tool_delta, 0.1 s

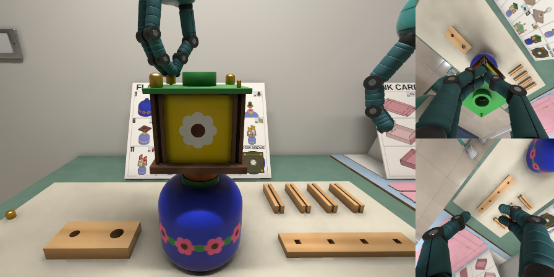R 247 49 223, 0 100 -1, -72 1 69, 50, tips 0 -34 146, 12 33 147, -12 33 147. L -56 -17 333, -1 100 0, 72 1 70, 0, tips 0 6 146, 12 -6 147, -12 -8 147. Base. Head 0 17. Camera 283, 0 29 96, 100 0 0

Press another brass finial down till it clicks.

R500500500500500500499t500500500i500500500m500500500 L500500508500500500500t500493496i500503498m500504497 B500500500
